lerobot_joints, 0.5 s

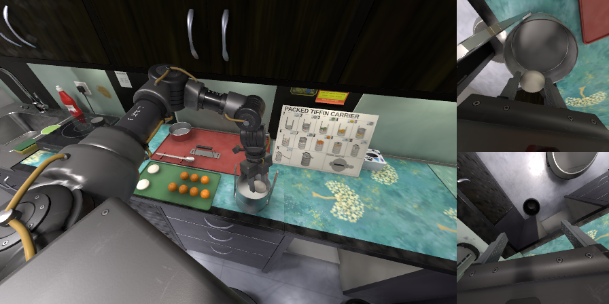R joints -5 132 -6 120 -57 30 128, 356 -524 327, 0 0 -100, 0 100 0, 110. L joints 96 30 -106 106 -63 11 55, 485 145 142, -11 -26 -96, 93 -37 -1, 48. Torso joints 804. Base. Head 33 44. Camera 120 44 663, 61 39 -69, 54 -84 0
{"right_j1.pos": -4.9, "right_j2.pos": 131.9, "right_j3.pos": -5.6, "right_j4.pos": 119.6, "right_j5.pos": -57.5, "right_j6.pos": 30.0, "right_j7.pos": 128.2, "right_grip.pos": 100, "left_j1.pos": 95.5, "left_j2.pos": 30.1, "left_j3.pos": -106.0, "left_j4.pos": 105.6, "left_j5.pos": -63.1, "left_j6.pos": 10.8, "left_j7.pos": 54.6, "left_grip.pos": 44, "t1.pos": 803.6, "forward.pos": 0.0, "left.pos": 0.0, "turn_left.pos": 0.0, "pan.pos": 32.7, "tilt.pos": 44.0}

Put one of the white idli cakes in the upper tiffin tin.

{"right_j1.pos": -4.9, "right_j2.pos": 131.8, "right_j3.pos": -5.7, "right_j4.pos": 119.5, "right_j5.pos": -57.5, "right_j6.pos": 30.0, "right_j7.pos": 128.2, "right_grip.pos": 100, "left_j1.pos": 94.9, "left_j2.pos": 28.9, "left_j3.pos": -106.0, "left_j4.pos": 103.3, "left_j5.pos": -63.0, "left_j6.pos": 10.4, "left_j7.pos": 54.7, "left_grip.pos": 43, "t1.pos": 803.5, "forward.pos": 0.0, "left.pos": 0.0, "turn_left.pos": 0.0, "pan.pos": 32.7, "tilt.pos": 44.0}
